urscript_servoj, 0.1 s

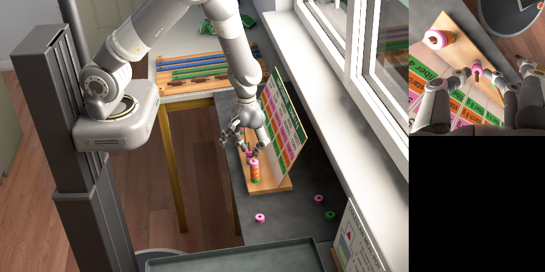R joints 10 42 32 129 -64 29 -84, 436 132 85, -1 0 -100, -83 57 0, 23, tips 0 -24 176, 30 95 176, 0 23 178, -30 108 171. Torso joints 878. Camera 531 -1227 1083, -14 81 -56, 99 10 -11
servoj([0.1716, 0.7297, 0.5528, 2.2485, -1.1153, 0.4986, -1.4627])
rq_move(216)
set_thumb([0.000, -0.024, 0.176])
set_index([0.030, 0.095, 0.176])
set_middle([0.000, 0.023, 0.178])
set_ring([-0.030, 0.108, 0.171])
set_torso([0.878])

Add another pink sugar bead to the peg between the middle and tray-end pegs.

servoj([0.1531, 0.7402, 0.5318, 2.2467, -1.1339, 0.4802, -1.4345])
rq_move(211)
set_thumb([0.000, -0.026, 0.176])
set_index([0.030, 0.096, 0.176])
set_middle([0.000, 0.025, 0.178])
set_ring([-0.030, 0.108, 0.170])
